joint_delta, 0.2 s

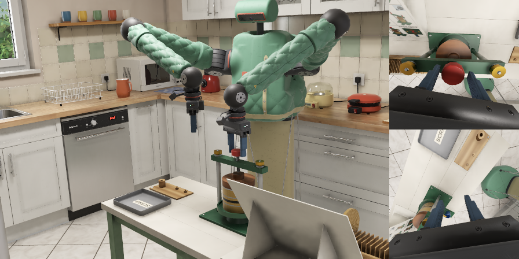R joints 118 31 -125 105 109 -66 133, 759 -101 327, 0 0 -100, -94 -35 0, 46. L joints 115 22 -135 86 119 -60 11, 887 125 280, 0 0 -100, -59 -81 -1, 62. Torso joints 740. Base. Camera 2415 627 762, -89 -39 -24, -39 92 -5

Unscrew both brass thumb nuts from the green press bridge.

L463540591500432432309500 B500500500
